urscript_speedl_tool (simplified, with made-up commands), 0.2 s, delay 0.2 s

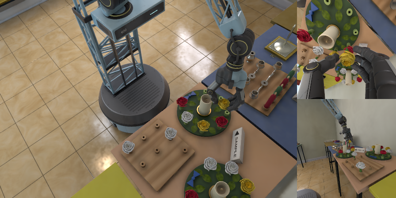R 249 852 507, -8 96 -27, 97 0 -26, 43, tips 0 -33 175, 30 27 177, 0 33 178, -30 27 177. Camera 1825, -7 84 53, 100 9 0

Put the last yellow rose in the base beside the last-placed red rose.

speedl(in_tool([0.071, 0.036, 0.106, 0.00, 0.00, 0.00]), a=5)
rq_move(207)
set_thumb([0.000, 0.000, 0.000])
set_index([0.000, 0.000, 0.000])
set_middle([0.000, 0.000, 0.000])
set_ring([0.000, 0.000, 0.000])
